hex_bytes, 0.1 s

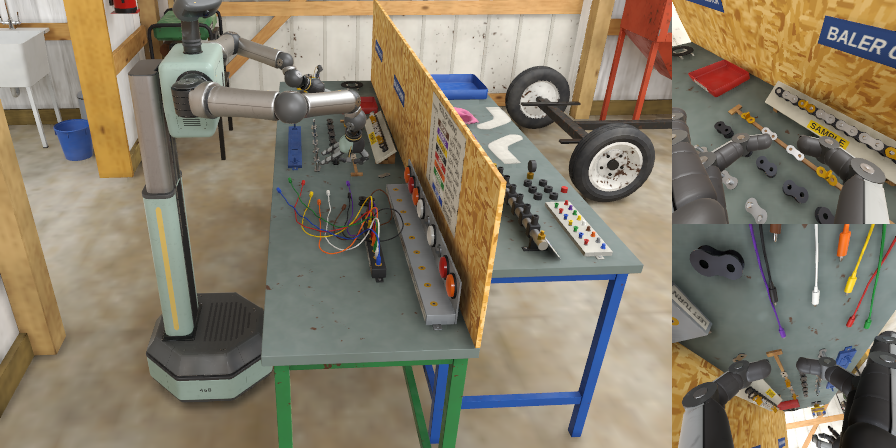R 55 913 2081, -6 89 46, -99 -9 5, 25, tips 0 -23 129, 23 100 131, 0 20 131, -23 100 131. L -12 830 2643, 70 47 54, 61 -1 -79, 25, tips 0 23 129, 23 -102 129, 0 -20 131, -23 -103 129. Base. Camera 1057, 0 49 87, 100 0 0

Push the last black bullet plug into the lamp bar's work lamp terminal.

83C7F288C800800800CBB8008008008008008008008008008008008008007FB800800800800CC6800800800800800800800800800800800800800800800
